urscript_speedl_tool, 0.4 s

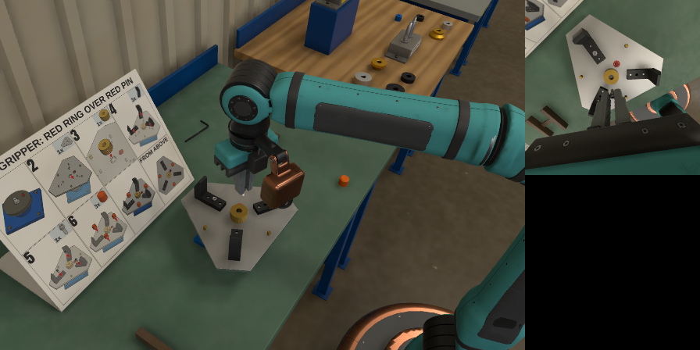R 18 655 604, 0 100 1, 79 -1 61, 9. Base. Camera 832, 6 72 69, 100 -8 0

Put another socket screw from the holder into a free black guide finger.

speedl(in_tool([-0.057, -0.088, 0.113, 0.01, 0.00, -0.92]), a=5)
rq_move(255)
set_base([0.000, 0.000, 0.000])
